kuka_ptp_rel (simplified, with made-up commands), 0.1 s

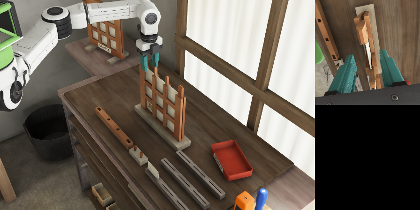R joints -21 94 93 64 -95 -89 71, 910 -145 1144, -1 0 -100, 92 -40 -1, 42. Torso joints 545. Base. Camera -144 -819 1980, 66 40 -64, 51 -86 0

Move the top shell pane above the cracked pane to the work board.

PTP_REL {A1 0.07, A2 -0.47, A3 0.26, A4 -0.16, A5 0.30, A6 0.43, A7 0.09}
SET_torso({t1 -1.5})
